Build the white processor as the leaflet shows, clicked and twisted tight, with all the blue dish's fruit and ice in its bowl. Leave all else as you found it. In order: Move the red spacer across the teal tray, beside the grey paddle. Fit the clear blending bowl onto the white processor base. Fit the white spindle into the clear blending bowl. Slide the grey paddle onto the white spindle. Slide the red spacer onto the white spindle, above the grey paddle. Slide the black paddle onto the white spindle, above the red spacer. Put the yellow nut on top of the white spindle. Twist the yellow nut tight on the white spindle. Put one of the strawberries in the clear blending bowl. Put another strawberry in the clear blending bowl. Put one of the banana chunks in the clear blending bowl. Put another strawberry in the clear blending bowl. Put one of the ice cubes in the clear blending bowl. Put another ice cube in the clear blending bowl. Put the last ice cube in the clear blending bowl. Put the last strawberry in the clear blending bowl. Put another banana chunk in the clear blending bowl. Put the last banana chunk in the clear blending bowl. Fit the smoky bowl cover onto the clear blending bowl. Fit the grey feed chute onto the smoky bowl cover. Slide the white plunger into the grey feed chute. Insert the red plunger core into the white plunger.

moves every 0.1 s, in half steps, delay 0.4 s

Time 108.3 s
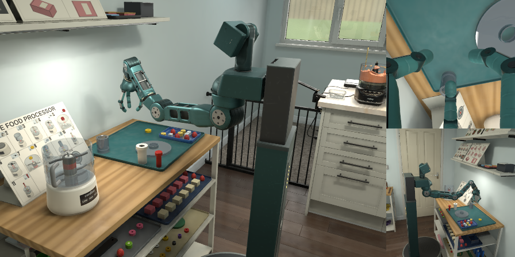C520 R425630664499600501531501405056t500464652i532518652m469518652e471614614

R534562575501516499500
R521560549501510499500
R508552523501504501500
R498534507
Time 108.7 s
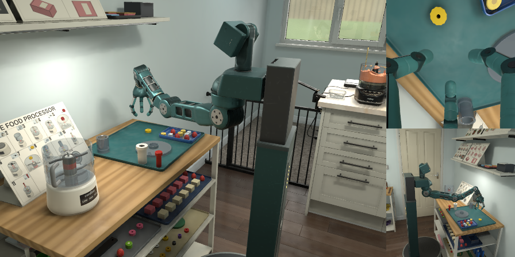C520 R436643685500600500515500401056t500464652i532518652m469518652e479611623

R499514501
hold
hold
hold
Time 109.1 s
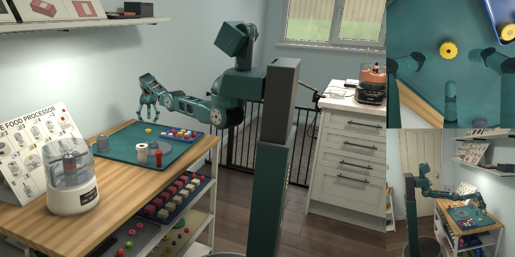C520 R440655694501600499508499400056t500464652i532518652m469518652e482608625

hold
R497518497t500504500i497498500m503498500
R497538497i495497499m505497499
R497548497t500513496i483490494m518490494
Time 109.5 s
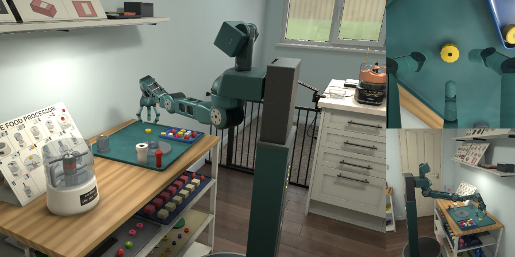C520 R440656694500600500508500400056t500464652i532518652m469518652e482609625

R497544500t500500501i499500500m501500500
R500538500t500497501m496502502
R500528500t500495502i507504503
R500516500
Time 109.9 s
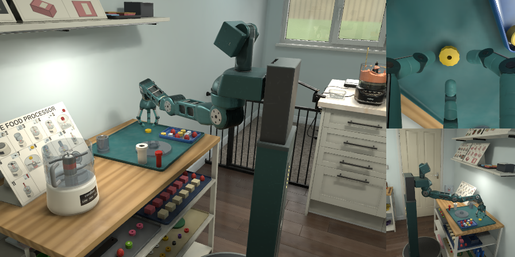C520 R440663694500600500508500400041t500470651i525514650m476514651e482613625

hold
hold
hold
Rt500505500i496498500m505497500
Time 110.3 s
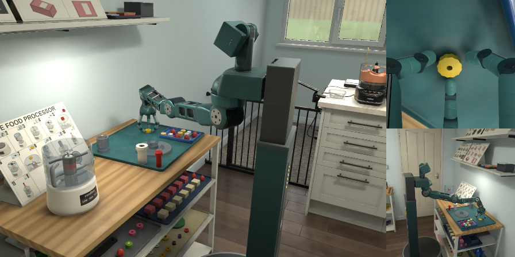C520 R440669694500600500508500400047t500468652i528516652m473516652e482615624

Rt500511500i491495500m510494500
Rt500512500i490494500m511494500
Rm504498500
Rt500512494i485491492m516491491
Rt500523487i471483480m530483479
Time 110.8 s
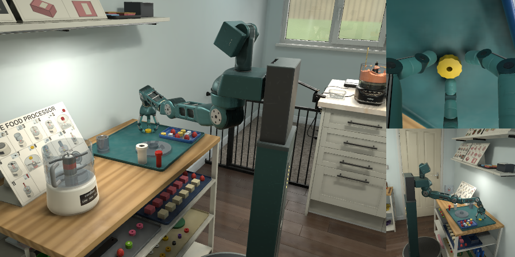C520 R440669694500600500508500400038t500473653i524514652m477514653e482615624

R500494500t500529482i464479472m537479471
R500482500t500530481i464479471m537479470
R500480500
R500488500i463479471
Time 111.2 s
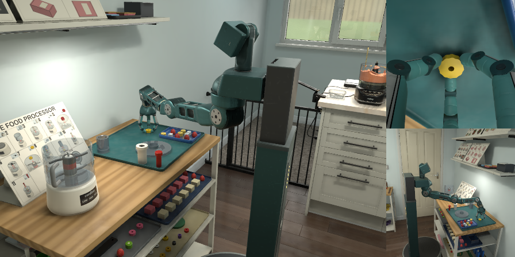C520 R440669694500600500508500400028t500478652i520512652m481511652e482615624

hold
hold
hold
R500498500
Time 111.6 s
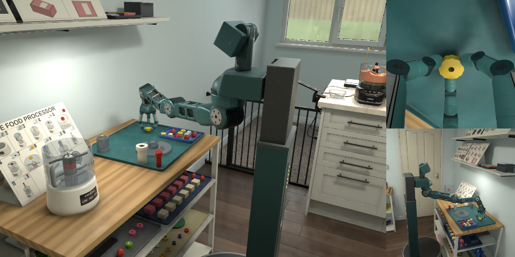C520 R440666694500600500508500400027t500479651i520511651m481511652e482614624

R500490500
R500480500e500486500
R500468500e501472499
R500460500e501462499
R501454499e500460500
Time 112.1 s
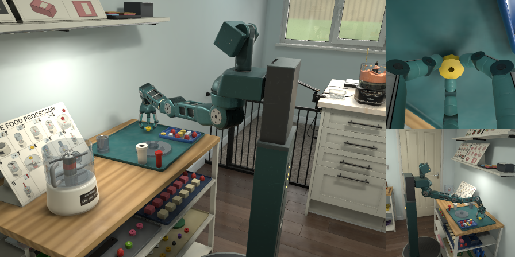C520 R440665694500600500508500400027t500479651i520511652m481511652e482614624

R500454500e501458499
R500458500e500460500
R500462500e500462500
R500464500e500464500
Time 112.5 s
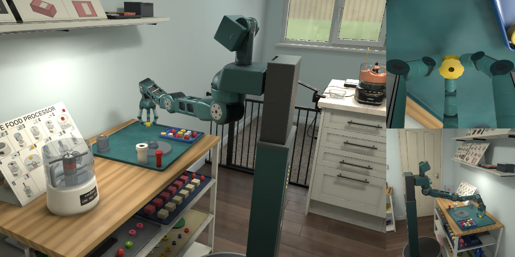C520 R440657694500600500508500400027t500479651i520511652m481511652e482606625

R500468500e500468500
R500470500e500470497
R500468500e500468497
R500464500e500464497
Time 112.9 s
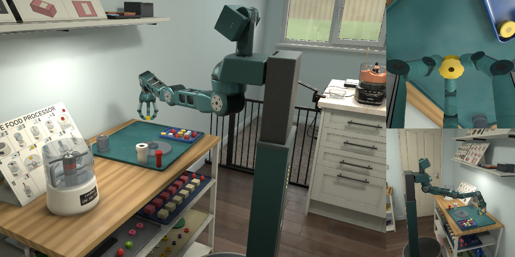C520 R440648694500600500508500400027t500479651i520511652m481511652e482598625

R500460500e500462497
R500464500e500464497
R500466500e500464497
R500466500e500464500
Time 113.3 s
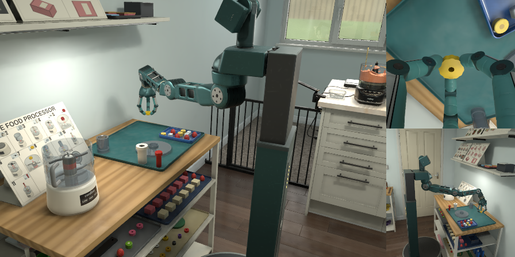C520 R440641694500600500508500400027t500479651i520511652m481511652e482591625

R500466500e500468497
R500466500e500468497
R500470500e500468497
R500468500e500468497
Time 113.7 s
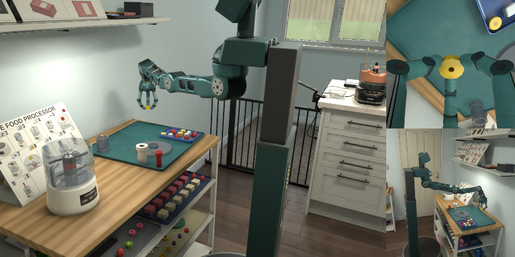C520 R440633694500600500508500400027t500479651i520511652m481511652e482583625

R501468499e500470500
R500466500e500466497
R500466500e500466500
R500468500e500468500
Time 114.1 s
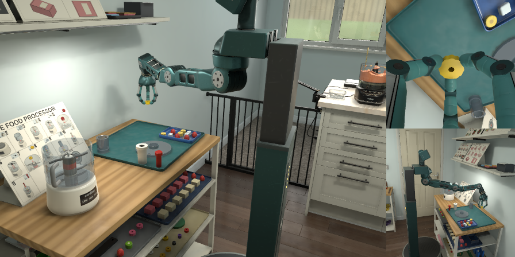C520 R440626694500600500508500400027t500479651i520511652m481511652e482576625

R500468500e500468497
R500466500e500466500
R500468500e500468497
R500472500e500470497
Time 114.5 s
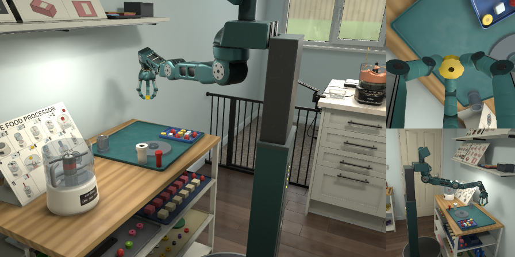C520 R440619694500600500508500400027t500479651i520511652m481511652e482569625

R500480500t500529483i463480470m538479470e501474499
R500490500e501484499
Re501494499
Ri463480471m538479470
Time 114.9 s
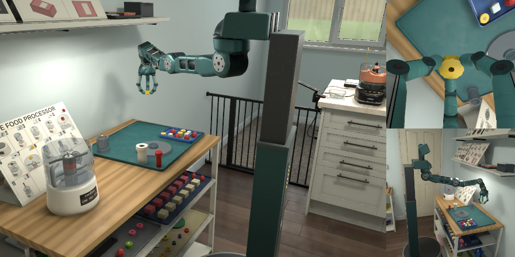C520 R440612694500600500508500400027t500479651i520511652m481511652e482561625

hold
Ri463480471m538479470
R499496499i463480471m538479470
R492494483500498500500i463480471m538479470
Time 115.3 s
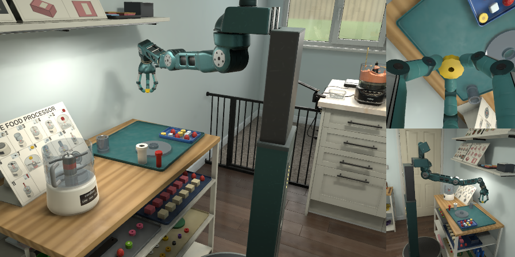C520 R440611694500600500508500400027t500479651i520511651m481511652e482559625

R482490457500492500500i463480471m538479470
R471486427500484500500i463480471m538479470
R462482402500478500500i463480471m538479470
R459482388500476500500i463480471m538479470
R460482382499476499500i463480471m538479470
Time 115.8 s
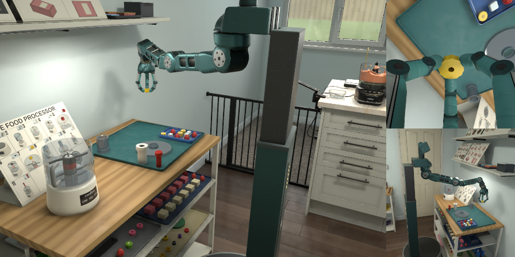C520 R438610690500600500511500401027t500479651i520511651m481511652e481566622

R461484381499474499500i463480471m538479470
R461488381497474500500i463480471m538479470
R464492381497474500500i463480471m538479470
R465492380499472499500i463480471m538479470
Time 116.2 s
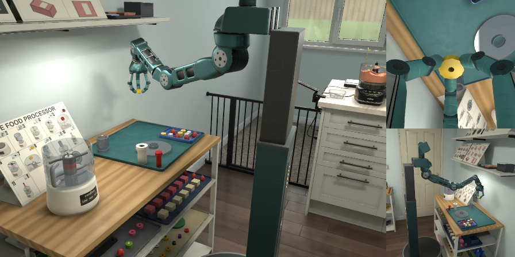C520 R429606667500600501528501404027t500479651i520511651m481511652e476581611

R468494377499472499500i463480471m538479470
R471498377499472499500i463480471m538479470
R473500379499470499500i462480471m538479470
R474502377499470499500i462480471m538479470
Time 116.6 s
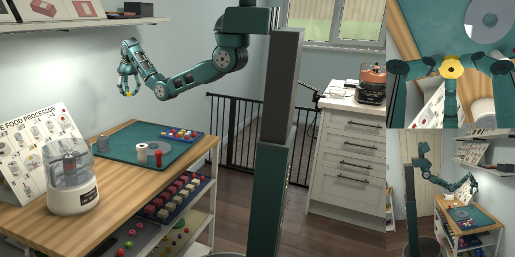C520 R421604642499600501546501411027t500479651i520511651m481511652e472589598

R475504379497470500500i462480470m538479470
R478506379497470500500i462480470m538479470
R478506379500470500500i462480471m538479470
R480506377500470500500i462480471m538479470
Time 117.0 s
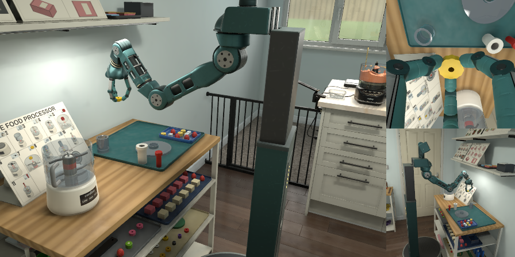C520 R414604615500600501564501423027t500479651i519511651m481511652e468594584

R478506379499470499500i462480470m538479470
R478506379497470500500i462480470m538479470
R478506379499470501500i462480470m538479470
R480506380500470500500i462480470m538479470
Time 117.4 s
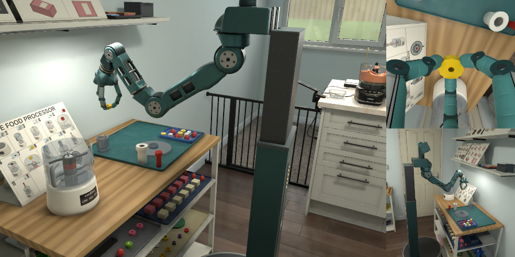C520 R409605589500600501580501440027t500479651i519511651m481511652e466597570

R480506380499470499500i462480470m538479470
R478504379497470500500i462480470m538479470
R478504379499470501500i462480470m538479470
R478506379499470501500i462481470m538479470
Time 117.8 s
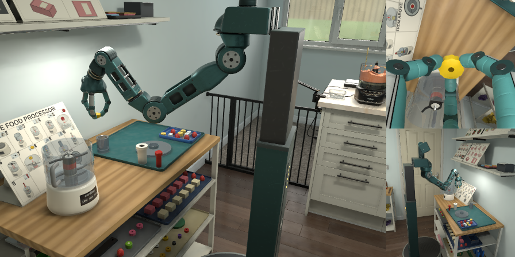C520 R404607562500600501592500460027t500479651i519511651m481511652e465597556

R481506382500472500500i462481470m538479470
R481504387500474500500i462481470m538479470
R485508410499480501500i462481470m538479470
R490514442499486501500i462481470m538479470
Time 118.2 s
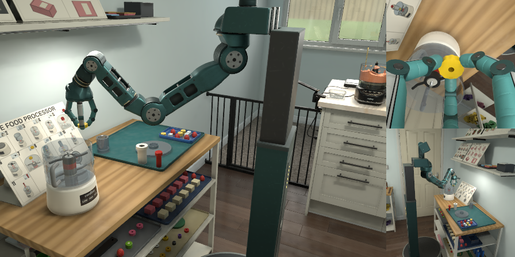C520 R398608536500600500598500482027t500479651i519511651m481511652e464593543

R494512470i462481470m538479470
R498506491499498501500i462481470m538479470
Ri462481470m538479470
R500500503499500501500i462481470m538479470
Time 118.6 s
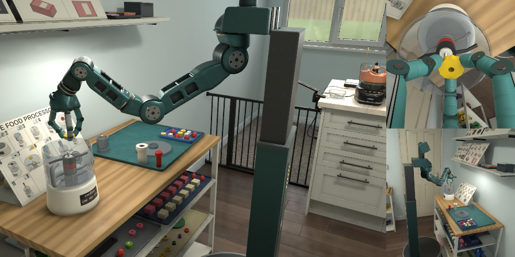C520 R395610516501600501600499497027t500479651i519511651m481511652e464589534

Ri462481470m538479470
Ri462481470m538479470
Ri462481470m538479470
R500514500i462481470m538479470
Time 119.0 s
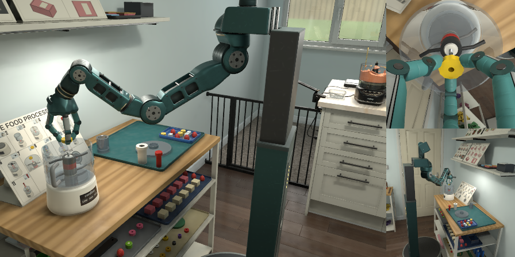C520 R394611515500600500600500498027t500479651i519511651m481511652e464589533

R501534499i462481470m538479470
R501542499i462481470m538479470
R501536499i462481470m538479470
R500528500i462481470m538479470
R500524500i462481470m538479470
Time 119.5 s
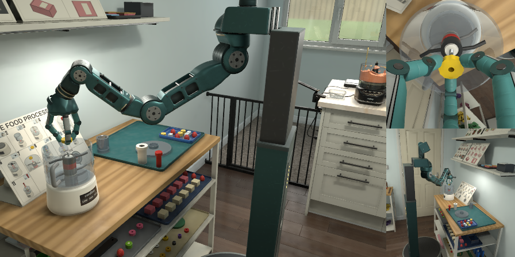C520 R394613515500600500600500498027t500479651i519511651m481511652e465591534

R500518500500506500500i462481470m538479470
R500512500500514500500i462481470m538479470
R500506500500528500500i462481470m538479470
R501504501500540500500i462481470m538479470
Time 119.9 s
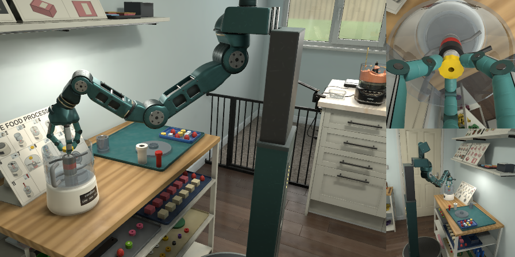C520 R395621515500600500600500498027t500479651i519511651m481511652e467594534

R499504501500546500500i462481470m538479470
R499504501500548500500i462481470m538479470
R500504503501550499500i462481470m538479470
R500504503501550499500i462481470m538479470
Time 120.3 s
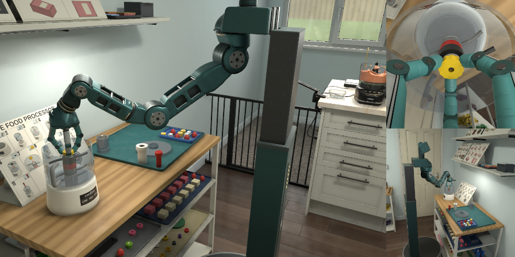C520 R395623515500600500599500483027t500479651i519511651m481511652e468593533

R500504503500558500500i462481470m538479469
R500504503500570500500i462481470m538479469
R501504504501580499500i462481470m538479469
R501504504501584499500i462481470m538479470
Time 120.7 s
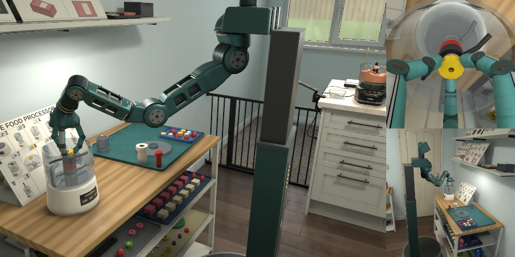C520 R395623515500600500586500450027t500479651i519511651m481511652e466589529

R501504504501576499500i462481471m538479470
R501504504500562500500i462481471m538479470
R501502504499540499500i462481470m538479470
Ri462481471m538479470
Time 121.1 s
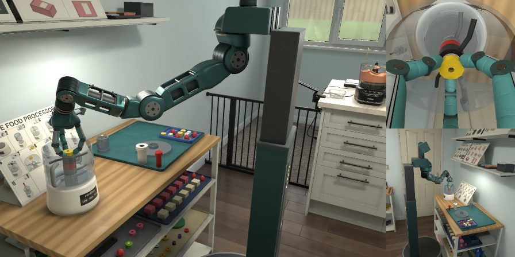C520 R395623515500600500549500413027t500479651i519511651m481511652e461578526

R501504504501504499500t500528483i462481470m538479469
Ri462481470m538479469
Ri462481471m538479470
Rt500526486i465483475m535481474
